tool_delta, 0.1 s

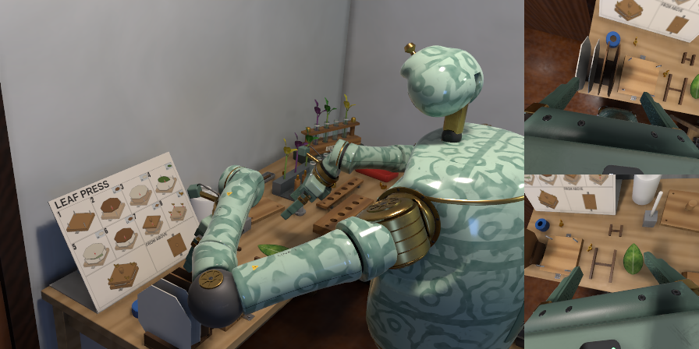R 109 739 1421, -61 78 17, 26 0 97, 110. L -92 698 1095, -34 91 23, 57 1 82, 110. Base. Camera 1759, 2 42 91, 100 -4 0

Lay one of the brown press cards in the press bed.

R500500500 L499500504500500500460 B500500500
